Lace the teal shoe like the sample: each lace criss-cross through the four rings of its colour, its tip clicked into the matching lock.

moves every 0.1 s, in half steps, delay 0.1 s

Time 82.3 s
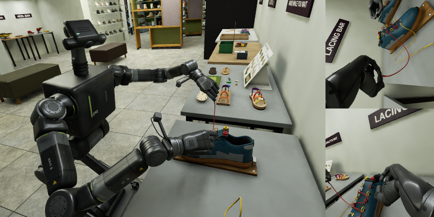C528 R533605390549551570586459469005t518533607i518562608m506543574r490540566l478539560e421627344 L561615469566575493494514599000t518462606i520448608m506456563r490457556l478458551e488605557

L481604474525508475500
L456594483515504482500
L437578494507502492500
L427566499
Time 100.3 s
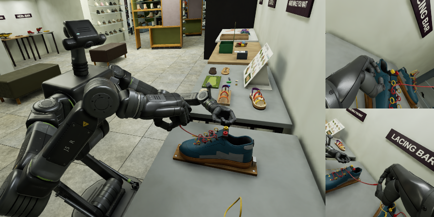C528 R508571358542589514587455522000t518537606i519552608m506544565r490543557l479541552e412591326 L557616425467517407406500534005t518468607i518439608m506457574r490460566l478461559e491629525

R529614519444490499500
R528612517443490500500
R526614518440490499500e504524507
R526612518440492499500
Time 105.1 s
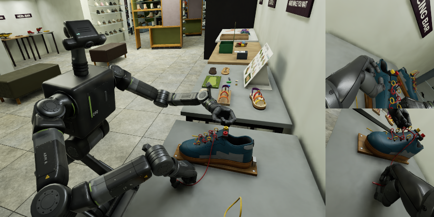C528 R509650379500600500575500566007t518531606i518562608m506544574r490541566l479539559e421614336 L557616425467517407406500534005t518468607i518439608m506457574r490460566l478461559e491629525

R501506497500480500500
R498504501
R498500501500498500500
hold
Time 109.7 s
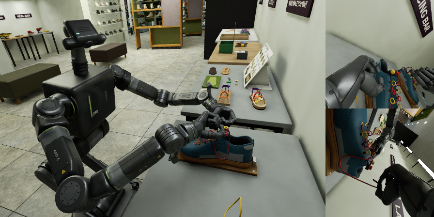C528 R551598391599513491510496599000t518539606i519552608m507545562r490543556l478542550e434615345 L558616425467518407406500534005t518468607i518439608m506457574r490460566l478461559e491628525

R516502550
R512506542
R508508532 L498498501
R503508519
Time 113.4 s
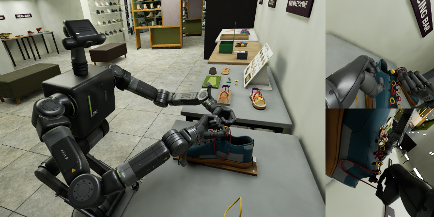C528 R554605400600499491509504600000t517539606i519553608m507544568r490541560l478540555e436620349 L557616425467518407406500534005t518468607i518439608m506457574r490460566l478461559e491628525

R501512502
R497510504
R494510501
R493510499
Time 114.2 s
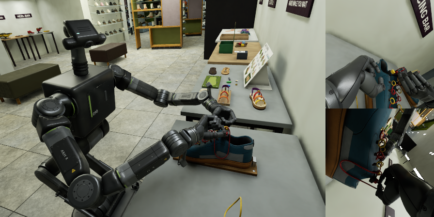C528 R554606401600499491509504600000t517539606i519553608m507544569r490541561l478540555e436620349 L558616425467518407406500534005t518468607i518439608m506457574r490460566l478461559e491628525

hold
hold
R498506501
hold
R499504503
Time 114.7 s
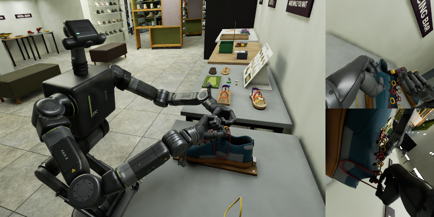C528 R554606401600499491509504600000t517539606i519553608m507544569r490541561l478540555e436620350 L558616425467518407406500534005t518468607i518439608m506457574r490460566l478461559e491628525

R499502503
hold
hold
hold
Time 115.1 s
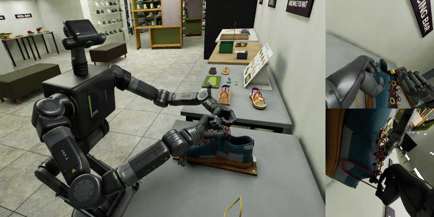C528 R554606401600499491509504600000t517539606i519553608m507544569r490541561l478540555e436620350 L558616425467518407406500534005t518468607i518439608m506457574r490460566l478461559e491628525

R498502501t500502499i500497499
R498500501t499500500i500499500
R499496503t500499500i500501500
R501492502t500498500i500502500
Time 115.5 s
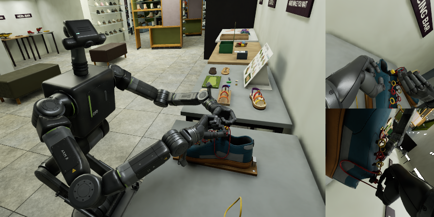C528 R554606401600500491509504600000t516538607i519553608m507544569r490541561l478540555e436620350 L558616425467518407406500534005t518468607i518439608m506457574r490460566l478461559e491628525

R501486502t501498500i500503500
R501482502t500497500i500503500
R499480503t500494501i499508500m500500502r500500502l500500502
R499482503t500496500m500500503l501499502
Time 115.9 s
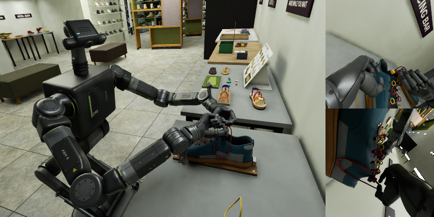C528 R555603401600500491509504600001t517534607i519557608m507544570r490541561l478540556e437619350 L558616425467518407406500534005t518468607i518439608m506457574r490460566l478461559e491628525

R499482503m499499504l501499503
R502482504t501500499r500500502
Rl500500502
R498494501m500500501r500500502
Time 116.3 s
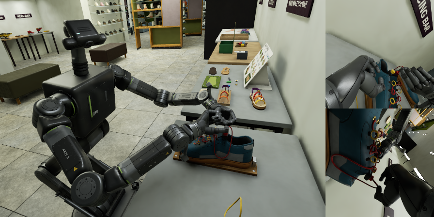C528 R556601402600500491509504600006t517532606i518562608m506543573r490541564l479539559e438618350 L558616425467518407406500534005t518468607i518439608m506457574r490460566l478461559e491628525

Ri500499499
Rr500499501
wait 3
R499498498
R500496496
R502496495
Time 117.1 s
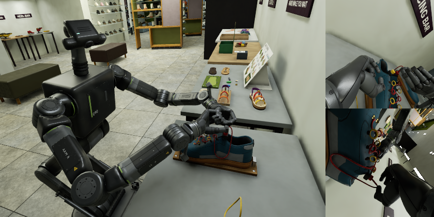C528 R556601401600500491509504600005t518532606i518562608m506543574r490540566l479539559e438618350 L558616425467518407406500534005t518468607i518439608m506457574r490460566l478461559e491628525

R503496494
R503498494
R502496495
hold
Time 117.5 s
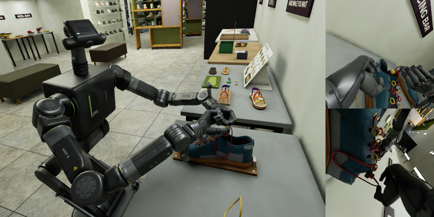C528 R557601400600500491509504600005t518532606i518562608m506543574r490540566l479539559e439617350 L558616425467518407406500534005t518468607i518439608m506457574r490460566l478461559e491628525

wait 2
Rt500502500i500498500
Rt500505500i500495500
hold
Ri501495500
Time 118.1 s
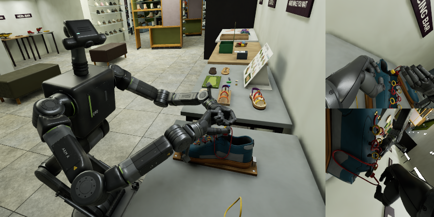C528 R557600400600500491509504600001t518535606i518559608m506543574r490540566l479539559e439617350 L558616425467518407406500534005t518468607i518439608m506457574r490460566l478461559e491628525

Ri501495500
Rt500501500i501495500
Rt500502500i500495500
Rt500503500i500495499
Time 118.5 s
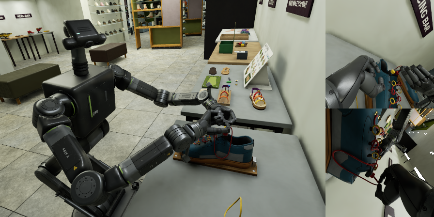C528 R557600400600500491509504600000t518537606i519553608m506543574r490540566l479539559e439617350 L558616425467518407406500534005t518468607i518439608m506457574r490460566l478461559e491628525

Rt500504500i501495499
Rt500505499i500499499
Rt500505499
Rt500503498i501496498
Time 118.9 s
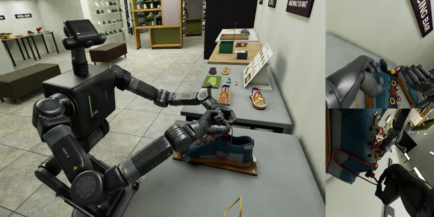C528 R557600400600500491509504600000t518539607i519552609m506543574r490540566l479539559e439617350 L558616425467518407406500534005t518468607i518439608m506457574r490460566l478461559e491628525

Rt501505496i502492496m500500497r500500498l500500498
Rt501505496r500500497l501500497
Rt500506496i500493495m500500497
R497500499m500500497r500500497l501501497
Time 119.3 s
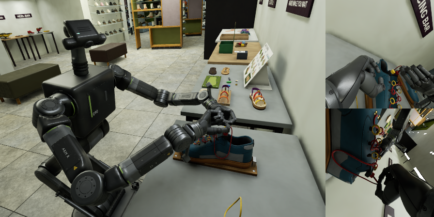C528 R557600400600500491509504600000t519539607i521551609m506543571r491540563l479539557e439617350 L558616425467518407406500534005t518468607i518439608m506457574r490460566l478461559e491628525

Rm500500497r500500497
Rm500500497l500500498
Rm500500497r499500497l500500498
Rm500500497l500500498
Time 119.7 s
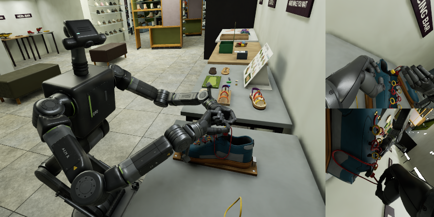C528 R557600400600500491509504600000t518539606i519551608m506543568r491540560l479540554e439617350 L558616425467518407406500534005t518468607i518439608m506457574r490460566l478461559e491628525

Rm500500497r500501497l500501498
Rm500500497r500501498l500501498
R496498502m500501498
R496498505m500501498r500501499l500501499
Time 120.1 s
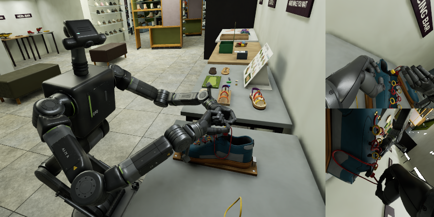C528 R557600400600500491509504600000t518539606i519551608m506544564r490541557l479541552e439617350 L558616425467518407406500534005t518468607i518439608m506457574r490460566l478461559e491628525

R494500506m500501499
R492500507m500501499r500501499
R492500507t501508496i502492495r499501499
R494502506t501509495i502491494
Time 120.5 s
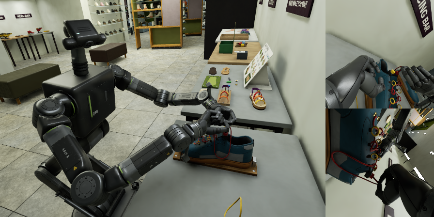C528 R556600401600500491509504600000t518539606i519551608m506545563r490542556l478542551e438617350 L558616425467518407406500534005t518468607i518439608m506457574r490460566l478461559e491628525

R494502506t501510494i502490493r500501500
R495504503t501512493i502489492
R495508503i503488492
R496510500
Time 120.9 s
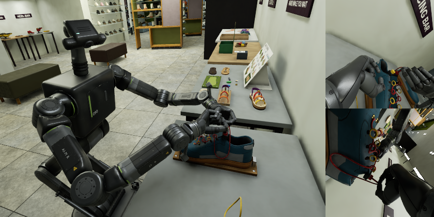C528 R555600402600499491509504600000t518540606i520551608m506545563r490543556l478542551e438618350 L558616425467518407406500534005t518468607i518439608m506457574r490460566l478461559e491628525

R496512500t501512492
R497514499t502513492
R497518499
R497520499
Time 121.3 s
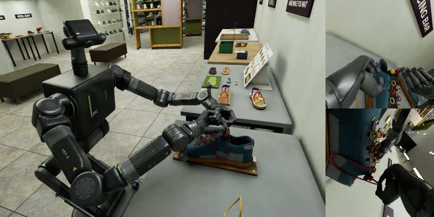C528 R555601402600499491509504600000t518540606i519551608m506545562r490543556l478542551e438618350 L557616425467518407406500534005t518468607i518439608m506457574r490460566l478461559e491628525

hold
R497514499i503488491
hold
hold
R498506501
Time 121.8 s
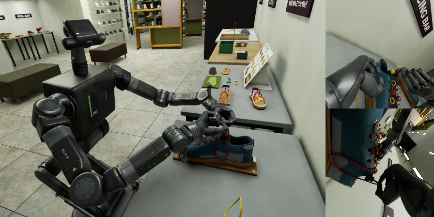C528 R555602402600499491509504600000t518540606i519551608m506545562r490543556l478542551e437619350 L557616425467518407406500534005t518468607i518439608m506457574r490460566l478461559e491628525

R498500501
R498496501
R496494502
R496494502
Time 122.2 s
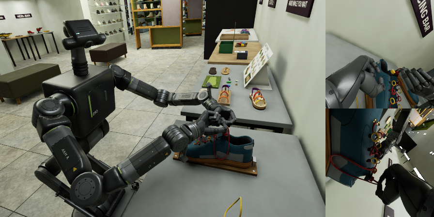C528 R555602402600500491509504600000t518540606i519551608m506545562r490543556l478542551e438619350 L558616425467518407406500534005t518468607i518439608m506457574r490460566l478461559e491628525

hold
hold
Rt501509495i502491494r499501499
hold
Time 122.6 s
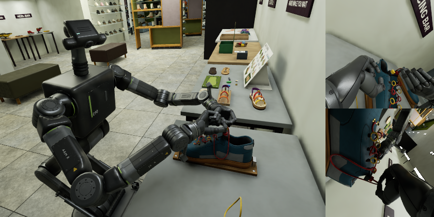C528 R555602402600500491509504600000t518540606i519551608m506545562r490543556l478542551e438619350 L558616425467518407406500534005t518468607i518439608m506457574r490460566l478461559e491628525

R496494502
Rt500506497i501494496
hold
hold
R496494502
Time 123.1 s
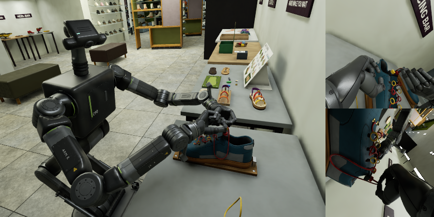C528 R555601402600500491509504600000t518540607i519551608m506545562r490543556l478542551e438619350 L558616425467518407406500534005t518468607i518439608m506457574r490460566l478461559e491628525

R496492502
hold
hold
Rt501507496i502492495
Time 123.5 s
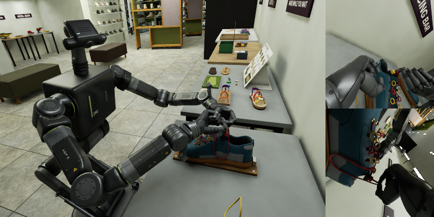C528 R555601402600500491509504600000t518540607i519551608m506545562r490543556l478542551e438619350 L558616425467518407406500534005t518468607i518439608m506457574r490460566l478461559e491628525

Rt501509495i502491494
Rt501510494i502490493
Rt501511493i502489492
Rt501512493
Rt501511494i502490493m500500501r500499501 L489494509504508491500i500499500
R496496502t500504496i500498496m500499505r500498503l501498502 L478490522510520476500
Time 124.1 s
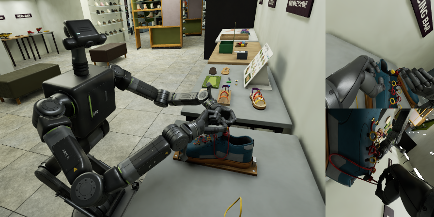C528 R555601402600500491509504600000t518540607i520551608m506545563r490543556l478542551e438619350 L557616425466519408406501535005t518468607i518439608m506457574r490460566l478461559e491628525

Rt500496499i499507499m500498510r500499505l500499504 L470488533515532464500
Rt500493500i499510500m500499509r500499506l501498505 L467494534519538460500
R492498502t499492501i498510501r500499504l500499504 L469500531521538459500
R487502501t499495501i499505501m500500502r500500502l500500502 L473512526519538460500
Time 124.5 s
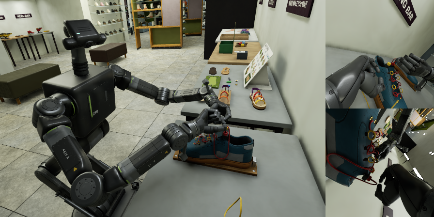C528 R554600403600499491509504600003t518534606i518560608m506544572r490541562l478539556e438619350 L551616432453539421419518556005t518468607i518438608m506457574r490460566l478461559e493625527

R476498497t500499500m500500502r500500502l500500502 L478518522519538460500
R465492499r500500502 L478524519519540460500
R453488494r500500502l501500502 L477524517521540459500
R443488484502500499500r500500502 L477526517521538459500
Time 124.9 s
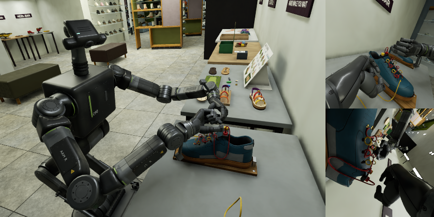C528 R549600402600500491509504600004t518533606i518561608m506543574r490541564l478539558e434621348 L547621437449562440443528577005t518468607i518438608m506457574r490460566l478461559e496620525

R437488473506500503500l501500501 L477526517520538457500e516472496
R436490467514500508500r500499501 L477526517519538460500
R446494473522500515500 L477526520519538460500
R460500481532500521500 L476528518519538460500
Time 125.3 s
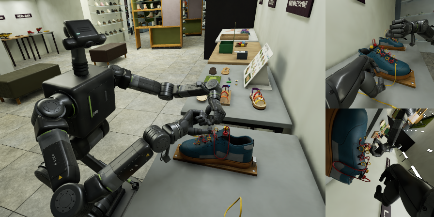C528 R537598396599505491509497600004t518533606i518561608m506543574r490541566l479539559e424621342 L543628441456581462473529592005t518468607i518438608m506457574r490460566l478461559e498616524

R473504492542500527500 L476528518519538460500
R482506496547500531500 L474528519519538460500
R484508500551500534500 L475528521519538460500
R484506500551500534500 L474528519519538460500
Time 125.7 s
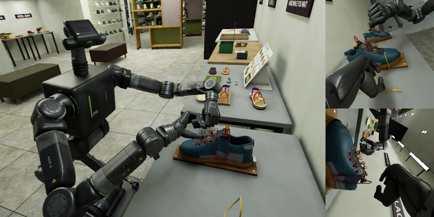C528 R533601395596527496512469594004t518533606i518561608m506543574r490540566l479539559e421624342 L539634446473595482505519598005t518468607i518438608m506457574r490460566l478461559e499614525

R484508500552500535500 L474530519519536460500
R486508499551500534500 L475530516516532464500
R486510499551500534500 L480534513514526472500
R486510499551500534500 L487536509510518481500
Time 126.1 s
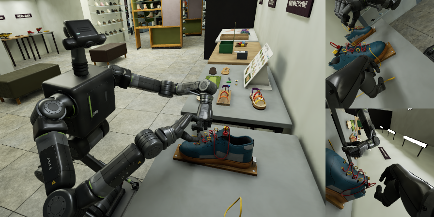C528 R530604395587548510523443579004t518533606i518561608m506543574r490540566l479539559e419627343 L536641449495600497529504596005t518468607i518438608m506457574r490460566l478461559e498614527

R485510497550502532500 L492540507506512490500
R485512497549504530500 L495540503
R486512499547506531500 L496532502
R486512499547510531500 L498516501
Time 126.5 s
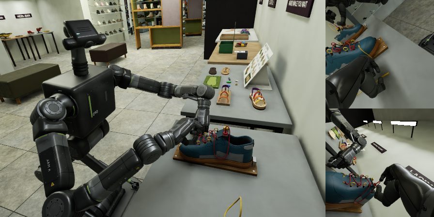C528 R527607395576559526538426556004t518533606i518561608m506543574r490540566l479539559e417630344 L535649450499600500534500594005t518468607i518438608m506457574r490460566l478461559e497617528

R486512499547512531500 L498504501499500498500
R486512499550514532500
R486512499550514532500
R485512497551514534500
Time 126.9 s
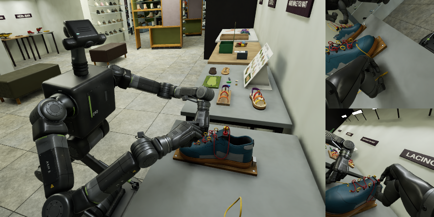C528 R524610396565564541558423526004t518533606i518561608m506543574r490540566l479539559e414634347 L535650450500600500534500594005t518468607i518438608m506457574r490460566l478461559e497617528

R485514497551516534500
R486514499551516534500
R486514499550514532500
R486514499548514533500
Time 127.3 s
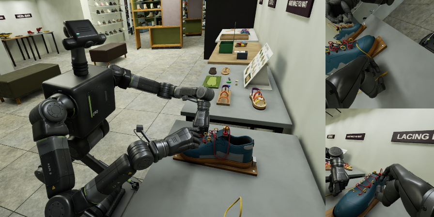C528 R521613396556561556576435495004t518533606i518561608m506543574r490540566l479539559e411641353 L535650450500600500534500594005t518468607i518438608m506457574r490460566l478461559e497617528

R485514497548514533500
R484514500548514533500
R487512501539512524500
R491506500521506513500
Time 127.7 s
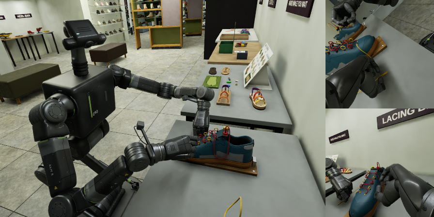C528 R518616396550552569585457471004t518533606i518561608m506543574r490540566l479539559e409646358 L535650450500600500534500594005t518468607i518438608m506457574r490460566l478461559e497617528

R497500499
hold
hold
hold
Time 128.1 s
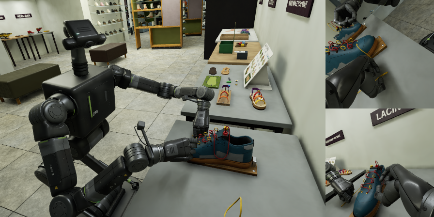C528 R518616396549551570586460469004t518533606i518561608m506543574r490540566l479539559e409646359 L535650450500600500534500594005t518468607i518438608m506457574r490460566l478461559e497617528

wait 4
R498500501
hold
hold
hold
L497504499500504500500
L496510500500508500500
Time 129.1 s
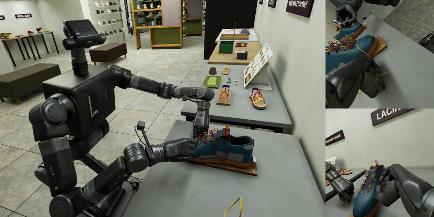C528 R518616396549551570586460469004t518533606i518561608m506543574r490540566l479539559e409646359 L535650450500600500534500594005t518468607i518438608m506457574r490460566l478461559e497617528

L496510500500508500500
hold
hold
hold
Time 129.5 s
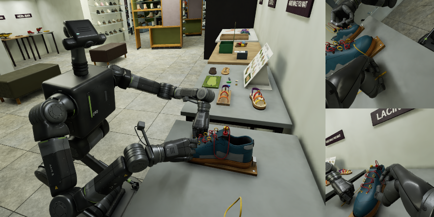C528 R518616396549551570586460469004t518533606i518561608m506543574r490540566l479539559e409646359 L535651450500600500538500592005t518468607i518438608m506457574r490460566l478461559e497618527

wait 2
L501500502
hold
Li499500500
R500498500 Lt500501500
hold
Lt500498500i500503500
Lt500495500i501505500
L498500501
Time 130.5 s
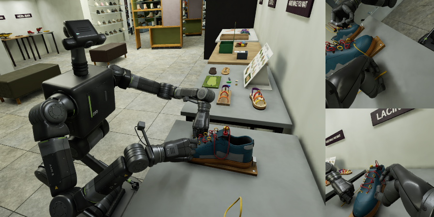C528 R518616396549551570586460469004t518533606i518561608m506543574r490540566l479539559e409646359 L535651450500600500538500592004t518467607i518439608m506457574r490460566l478461559e497617527

Li501505500
Li500504501
Lt500499500i500504501
Lt500498500i500504500
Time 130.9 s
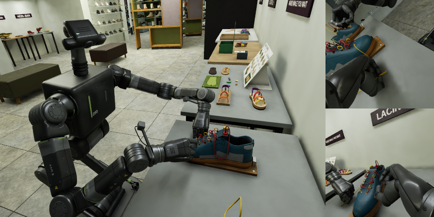C528 R518616396549551570586460469004t518533606i518561608m506543574r490540566l479539559e409646359 L535651450500600500538500592000t518463607i519445608m506457574r490460566l478461559e497617527

Lt500498500i500504500
Lt500496500
Lt500499499i500501499
Lt501497497i501503497m500500498r500500498l501500499
